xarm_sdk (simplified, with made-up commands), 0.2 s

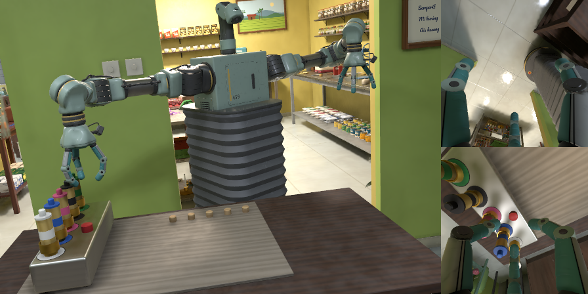R 289 -731 245, 1 0 -100, 100 -2 1, 56, tips 0 -36 147, 31 18 146, -32 18 146. L 304 438 338, 0 0 -100, 53 -85 0, 142, tips 0 82 147, 71 -41 147, -71 -41 147. Base. Camera 1424 -1038 561, -80 55 -23, 58 81 -10
right.set_servo_cartesian([288.6, -731.3, 245.4, 179.3, -0.3, 88.7])
right.set_gripper_position(335)
right.move_thumb(0.0, -36.1, 146.5)
right.move_index(31.0, 17.7, 146.4)
right.move_middle(-31.6, 17.7, 146.5)
left.set_servo_cartesian([304.4, 438.1, 338.0, -179.9, 0.0, 32.2])
left.set_gripper_position(850)
left.move_thumb(0.0, 82.0, 146.6)
left.move_index(71.1, -41.0, 146.5)
left.move_middle(-71.1, -41.0, 146.5)
base.move(0.0, 0.0, 0.0)

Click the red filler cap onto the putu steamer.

right.set_servo_cartesian([265.3, -684.8, 278.9, 179.9, -0.2, 88.7])
right.set_gripper_position(343)
right.move_thumb(0.0, -37.2, 146.4)
right.move_index(32.0, 18.7, 146.4)
right.move_middle(-32.1, 18.2, 146.5)
left.set_servo_cartesian([304.0, 438.3, 338.0, -180.0, 0.0, 32.2])
